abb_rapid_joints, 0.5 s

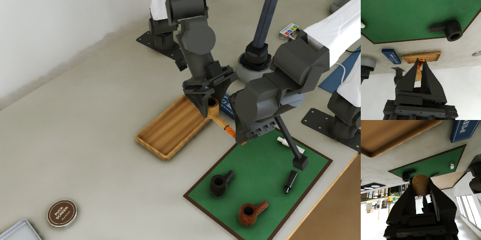R joints 54 6 105 32 77 -18, 281 43 110, 16 59 -79, -97 25 0, 36. L joints 20 -9 119 56 58 -84, 309 151 105, 2 -58 -82, 95 -25 20, 13. Camera 782 394 772, -49 -44 -75, -63 78 -4
T_ROB_R: MoveAbsJ [53.7,6.4,105.5,32.3,77.1,-17.7], vmax, fine, tool0;
T_ROB_R: g_MoveTo 36.5;
T_ROB_L: MoveAbsJ [20.2,-9.2,118.9,55.7,57.6,-83.9], vmax, fine, tool0;
T_ROB_L: g_MoveTo 13.3;

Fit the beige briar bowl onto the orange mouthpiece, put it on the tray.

T_ROB_R: MoveAbsJ [53.6,6.4,105.7,32.1,77.0,-17.9], vmax, fine, tool0;
T_ROB_R: g_MoveTo 31.8;
T_ROB_L: MoveAbsJ [21.0,-12.2,122.4,51.4,57.6,-82.8], vmax, fine, tool0;
T_ROB_L: g_MoveTo 8.4;
